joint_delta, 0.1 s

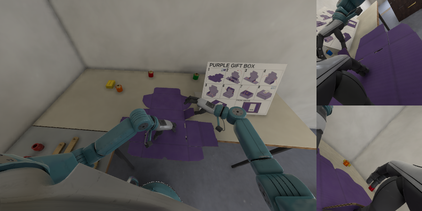R joints 42 16 -28 66 102 -53 -80, 580 -40 848, 22 61 -76, 26 71 65, 61, tips 16 9 125, 21 86 125, 4 85 125. L joints 17 21 -35 120 27 -75 -5, 400 63 795, 2 -1 -100, -65 76 -2, 96, tips 16 12 123, 21 -106 124, 5 -106 125. Torso joints 284. Base. Head 17 50. Camera 150 23 1335, 61 19 -77, 30 -96 0

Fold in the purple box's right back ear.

R488474509519512507490499t501501500i500500500m500500500 L501498498490500498499500t500498501i500500500m500499501 B500500500
